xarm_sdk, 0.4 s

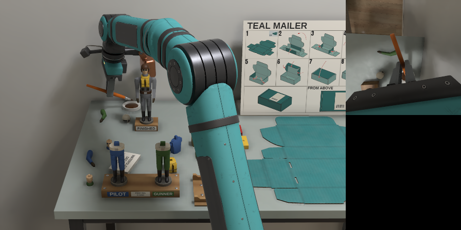R 912 -223 71, 18 4 -98, 89 -42 15, 10. Base. Camera -282 534 718, 67 -58 -46, -65 -76 0
arm.set_servo_cartesian([912.4, -222.6, 70.7, 171.4, -6.5, 65.7])
arm.set_gripper_position(74)
base.move(0.0, 0.0, 0.0)

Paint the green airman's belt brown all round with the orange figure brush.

arm.set_servo_cartesian([891.1, -214.8, 183.4, 174.4, -5.8, 55.9])
arm.set_gripper_position(0)
base.move(-0.1, 0.0, 0.0)
